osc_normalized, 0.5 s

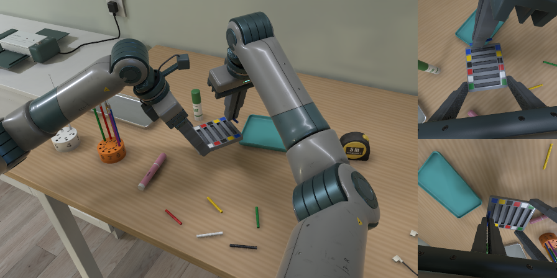R 762 75 119, 23 29 -93, -79 62 0, 4. L 680 134 90, 33 -26 -91, -62 -78 0, 93. Camera 86 -250 672, 66 39 -64, 44 -89 -8

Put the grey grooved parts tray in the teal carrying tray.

[-0.042, 0.013, -0.070, 0.154, -0.103, -0.020, 1.00, 0.000, -0.001, 0.000, 0.000, 0.000, 0.000, -0.30]
